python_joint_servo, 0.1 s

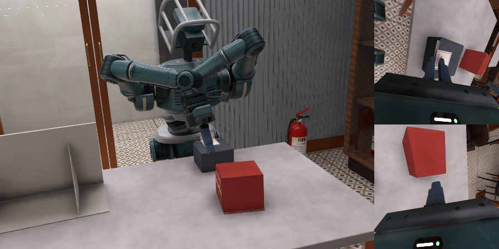R joints 120 21 -117 74 -74 61 138, 625 -99 164, 43 13 -89, 90 0 44, 0. L joints 128 -7 -105 118 -83 87 33, 323 -18 96, 52 28 -81, 84 0 54, 10. Torso joints 255. Base. Camera 1556 -385 571, -92 22 -32, 25 97 -6
right.servo_j([2.090, 0.373, -2.037, 1.299, -1.285, 1.067, 2.403])
right.gripper.move(0.000)
left.servo_j([2.236, -0.120, -1.828, 2.058, -1.452, 1.522, 0.574])
left.gripper.move(0.010)
torso.move(0.255)
base.move(0.000, 0.000, 0.000)

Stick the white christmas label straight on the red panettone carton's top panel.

right.servo_j([2.089, 0.372, -2.037, 1.298, -1.285, 1.067, 2.403])
left.servo_j([2.235, -0.122, -1.827, 2.058, -1.451, 1.522, 0.577])
left.gripper.move(0.000)
